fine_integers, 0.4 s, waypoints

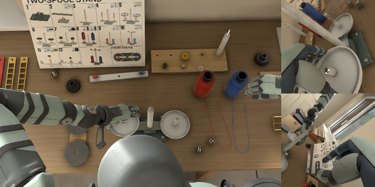R 381 -284 1072, 8 42 -90, 20 88 43, 7, tips 13 25 104, 13 53 106, 6 36 62, -9 33 55. L 372 89 862, 2 -5 -100, -42 91 -5, 81, tips 12 19 99, 18 -94 102, 3 -93 103, -10 -89 102. Base. Camera 77 30 1935, 35 0 -94, -3 -100 -1
38100,-28431,107166,3256,30111,6751,720,1289,2506,10404,1280,5347,10566,556,3626,6222,-854,3343,5535,37249,8942,86244,-6683,30626,-745,8060,1241,1934,9862,1781,-9390,10208,345,-9316,10316,-1013,-8937,10159,0,0,0

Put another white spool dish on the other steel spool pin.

38093,-28407,107169,3253,30117,6736,773,1284,2505,10400,1264,5331,10563,545,3688,6140,-853,3342,5494,37182,9002,82249,-6651,30636,-744,8060,1093,1370,10050,1703,-8394,10522,425,-8945,10371,-959,-8558,10258,4,8,2
